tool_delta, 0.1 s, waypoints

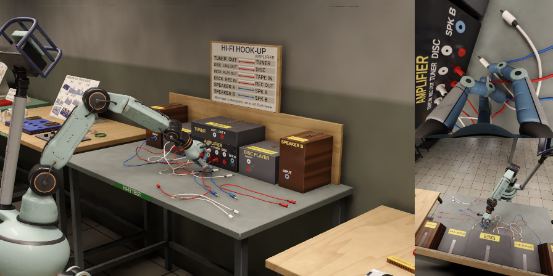R 8 704 2335, 61 70 36, -61 71 -36, 28, tips 0 28 102, 17 9 146, -17 10 146. Base. Camera 745, 0 24 97, 100 0 0

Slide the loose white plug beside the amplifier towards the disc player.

R500505526500499499500t500500499i500500499m500499500 B500500500
